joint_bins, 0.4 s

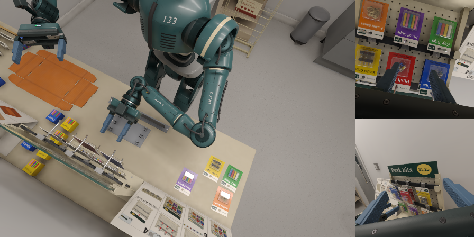R joints 82 76 -82 127 33 -1 -125, 483 -149 411, 65 76 1, 76 -65 1, 110. L joints 62 31 -90 124 -13 -105 92, 494 114 228, 94 21 -26, -21 98 0, 60. Torso joints 436. Base. Camera 542 391 878, -36 -19 -91, -63 77 9

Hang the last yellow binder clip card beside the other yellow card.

128 128 128 128 128 128 128 255 117 187 146 161 186 159 127 138 128 128 128 128
